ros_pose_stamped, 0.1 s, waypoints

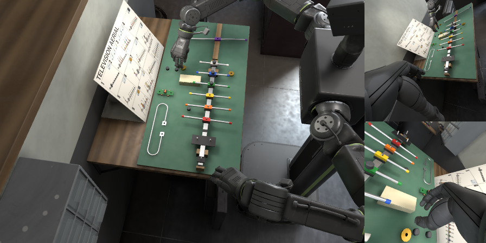R 578 -168 92, -1 1 -100, 32 95 0, 22, tips 13 22 105, 20 56 105, 6 56 105, -9 34 55, -18 33 50. L 345 418 302, 0 0 -100, -70 72 0, 81, tips 13 10 103, 18 -89 104, 3 -90 105, -11 -90 102, -24 -88 86. Base. Camera 419 700 1122, 10 -49 -87, -99 -16 -2
right_pose: {position: {x: 0.5780, y: -0.1680, z: 0.0918}, orientation: {x: -0.164, y: -0.986, z: -0.003, w: 0.005}}
right_gripper: {position: 0.0215}
right_thumb: {thumb_x: 0.0131, thumb_y: 0.0221, thumb_z: 0.1050}
right_index: {index_x: 0.0196, index_y: 0.0561, index_z: 0.1053}
right_middle: {middle_x: 0.0055, middle_y: 0.0564, middle_z: 0.1054}
right_ring: {ring_x: -0.0085, ring_y: 0.0339, ring_z: 0.0554}
right_little: {little_x: -0.0183, little_y: 0.0331, little_z: 0.0499}
left_pose: {position: {x: 0.3448, y: 0.4184, z: 0.3022}, orientation: {x: 0.376, y: -0.927, z: -0.001, w: 0.001}}
left_gripper: {position: 0.0806}
left_thumb: {thumb_x: 0.0127, thumb_y: 0.0104, thumb_z: 0.1033}
left_index: {index_x: 0.0177, index_y: -0.0890, index_z: 0.1042}
left_middle: {middle_x: 0.0033, middle_y: -0.0895, middle_z: 0.1052}
left_ring: {ring_x: -0.0105, ring_y: -0.0901, ring_z: 0.1021}
left_little: {little_x: -0.0236, little_y: -0.0879, little_z: 0.0857}
base: {forward: 0.0000, left: 0.0000, turn_left: 0.000}

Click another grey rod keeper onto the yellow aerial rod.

right_pose: {position: {x: 0.6113, y: -0.1910, z: 0.0617}, orientation: {x: -0.129, y: -0.992, z: -0.002, w: -0.001}}
right_gripper: {position: 0.0218}
right_thumb: {thumb_x: 0.0135, thumb_y: 0.0218, thumb_z: 0.1049}
right_index: {index_x: 0.0197, index_y: 0.0551, index_z: 0.1055}
right_middle: {middle_x: 0.0055, middle_y: 0.0564, middle_z: 0.1055}
right_ring: {ring_x: -0.0085, ring_y: 0.0339, ring_z: 0.0551}
right_little: {little_x: -0.0181, little_y: 0.0331, little_z: 0.0497}
left_pose: {position: {x: 0.3443, y: 0.4180, z: 0.3024}, orientation: {x: 0.375, y: -0.927, z: -0.001, w: 0.001}}
base: {forward: 0.0006, left: -0.0004, turn_left: 0.000}
